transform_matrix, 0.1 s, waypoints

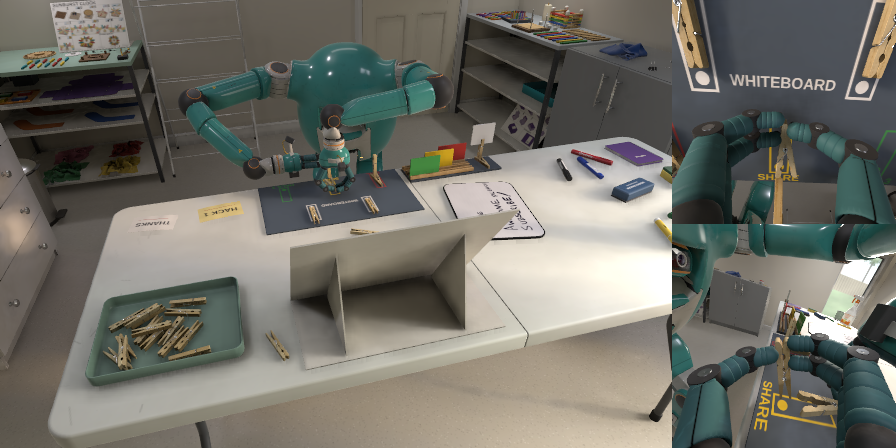R 405 -22 825, -34 94 1, 88 31 35, 8, tips 0 -14 129, 12 11 131, -12 11 130. L 508 8 764, 1 0 -100, 34 -94 0, 3, tips 0 11 129, 12 -8 130, -12 -9 130. Base. Camera 1675 150 1451, -82 -10 -57, -10 99 -3
right matrix: -0.330 0.882 -0.336 0.405 -0.123 0.313 0.942 -0.022 0.936 0.352 0.005 0.825; gripper: 0.008; thumb: 0.000 -0.014 0.129; index: 0.012 0.011 0.131; middle: -0.012 0.011 0.130
left matrix: 0.942 0.335 0.005 0.508 0.335 -0.942 -0.002 0.008 0.004 0.004 -1.000 0.764; gripper: 0.003; thumb: 0.000 0.011 0.129; index: 0.012 -0.008 0.130; middle: -0.012 -0.009 0.130
base: 0.000 0.000 0.000

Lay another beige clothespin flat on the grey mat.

right matrix: -0.331 0.882 -0.336 0.405 -0.121 0.313 0.942 -0.022 0.936 0.352 0.003 0.822; gripper: 0.000; thumb: 0.000 0.004 0.118; index: 0.012 -0.005 0.121; middle: -0.012 -0.005 0.121
left matrix: 0.942 0.335 0.007 0.508 0.335 -0.942 -0.005 0.008 0.005 0.007 -1.000 0.759; gripper: 0.000; thumb: 0.000 0.000 0.122; index: 0.012 0.001 0.124; middle: -0.012 0.001 0.125
base: 0.000 -0.001 0.000
